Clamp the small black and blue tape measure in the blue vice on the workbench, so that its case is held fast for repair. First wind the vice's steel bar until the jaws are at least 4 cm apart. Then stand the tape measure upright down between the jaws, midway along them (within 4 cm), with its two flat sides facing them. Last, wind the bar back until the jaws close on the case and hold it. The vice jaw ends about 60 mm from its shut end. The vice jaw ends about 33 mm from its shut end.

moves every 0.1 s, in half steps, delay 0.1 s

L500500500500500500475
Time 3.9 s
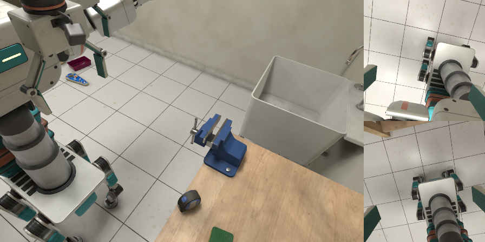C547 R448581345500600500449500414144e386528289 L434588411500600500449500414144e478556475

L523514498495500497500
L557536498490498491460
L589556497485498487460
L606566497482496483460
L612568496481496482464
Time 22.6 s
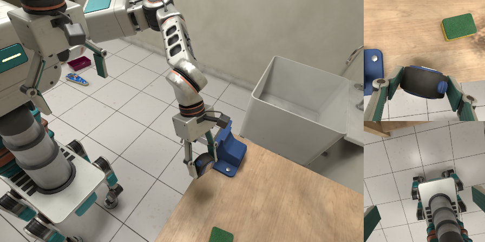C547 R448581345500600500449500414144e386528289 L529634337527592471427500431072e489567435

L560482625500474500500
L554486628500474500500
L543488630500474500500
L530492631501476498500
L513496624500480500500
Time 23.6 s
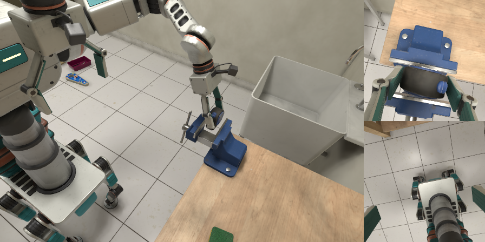C547 R448581345500600500449500414144e386528289 L541631381535591479449500414072e484567472

hold
L499498502
L502516501
L503548499
L503576499
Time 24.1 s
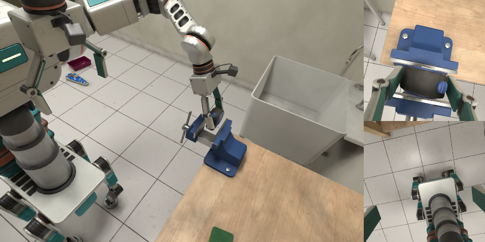C547 R448581345500600500449500414144e386528289 L541632381535592479449500414072e484568472

L500588500
L500578500
L497564501
L497544501
L499530502
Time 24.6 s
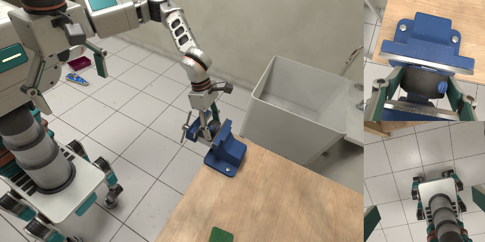C547 R448581345500600500449500414144e386528289 L541648381535592479449500414072e486574471

L500516500
hold
L500502500500500500522
hold
hold
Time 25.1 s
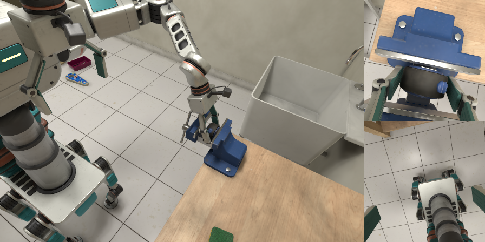C547 R448581345500600500449500414144e386528289 L541651381535591479449500414078e486576471

hold
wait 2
L498476499
L500432500498500499500
L489394512495500497500
L472384534491498496500
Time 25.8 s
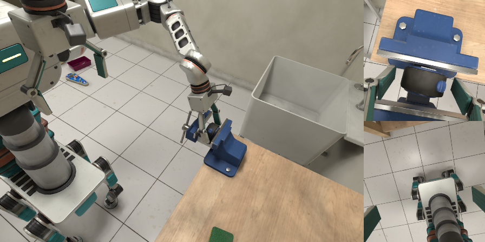C547 R449581345500600500449500414144e386528289 L541648381535591479449500414095e486575471

L451404561486498495460
L436438585483498496460
L425468601482498495460
L417490608482498495500
L413500610482498495460
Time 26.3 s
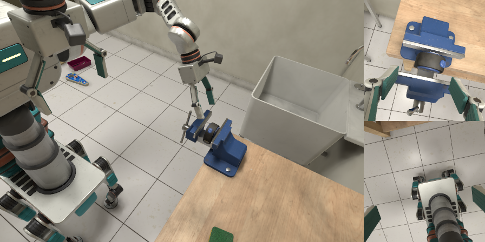C547 R448581345500600500449500414144e386528289 L532630394538587471450493414077e475574491

L413506610483498496460
L423522600483498496460
L440550582483498496461
L471578546482498498500
L510596500482500498500
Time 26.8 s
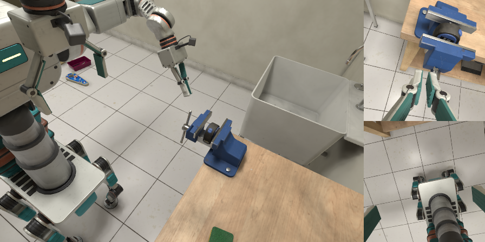C547 R448581345500600500449500414144e386528289 L515632415543581460451484415000e452591517

L541604460483500496500
L559608438486500495500
L551588443488500497500
L530554462
hold
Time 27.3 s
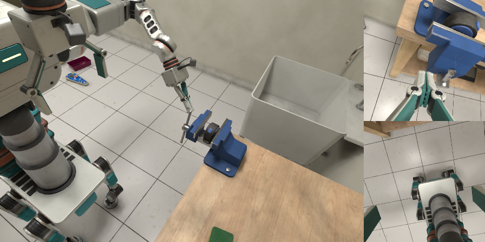C547 R449581345500600500449500414144e386528289 L522653410545575451450475417000e454592516

hold
hold
hold
hold
L500500500
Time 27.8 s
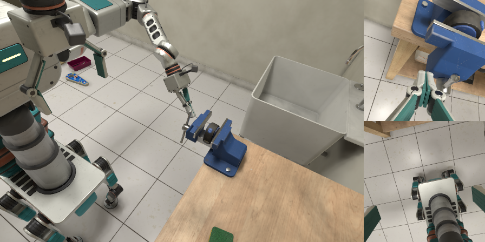C547 R448581345500600500449500414144e386528289 L523656408545574450450474417000e456592514

L490484483
L474456453
L454448418
L440470392e567462437
L436512384
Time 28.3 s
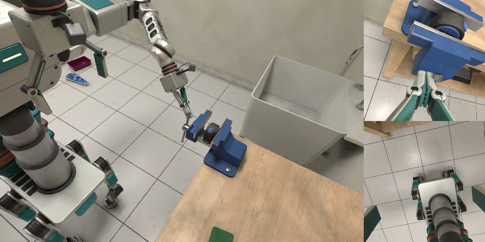C547 R449581345500600500449500414144e386528289 L519651401545574451451474417000e459590512

L441556390498502499500
L461600425
L487628469
L515630520
L541612564
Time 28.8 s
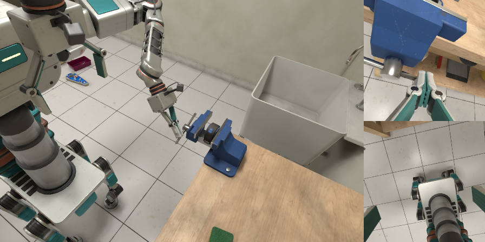C547 R448580345500600500449500414144e386528289 L510665385546574450451475417000e473588497

L560570596
L570520617
L571468616
L569420602
L541382550
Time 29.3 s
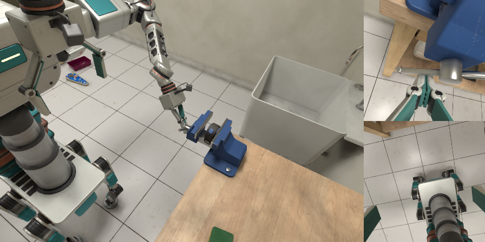C547 R448580344500600500449500414144e386528289 L520672403544574450450474417000e464592507

L512366496
L487372448
L465400409
L445456388
L437514383
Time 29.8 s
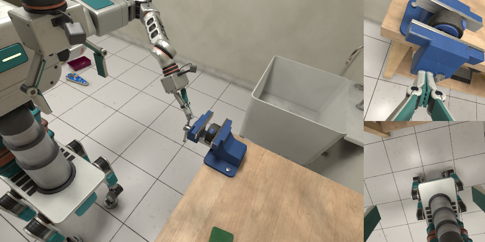C547 R449580345500600500449500414144e386527289 L520651399545575451451475416000e461589510

L446562398e574494419
L463604429
L491626477
L519630525
L546606567
